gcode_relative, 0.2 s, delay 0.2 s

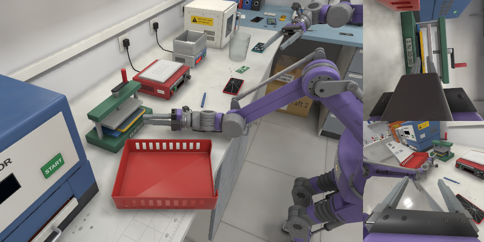R 392 -59 273, 44 82 -37, 78 -55 -31, 80. L 756 340 63, 91 41 0, 0 0 100, 16. Camera 288 977 670, 35 -70 -62, -90 -44 0

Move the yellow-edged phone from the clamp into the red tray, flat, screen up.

T2 G91 G1 X7.3 Y3.6 Z-1.1
